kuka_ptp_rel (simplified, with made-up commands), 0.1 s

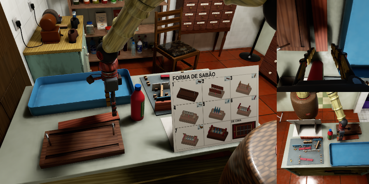R joints -26 52 16 74 0 38 125, 651 300 61, -1 0 -100, 99 -16 0, 64. Torso joints 266. Base. Camera -14 502 678, 71 -35 -61, -44 -90 1

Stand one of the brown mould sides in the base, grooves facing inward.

PTP_REL {A1 0.01, A2 0.54, A3 0.12, A4 -0.34, A5 0.00, A6 -0.32, A7 -0.01}
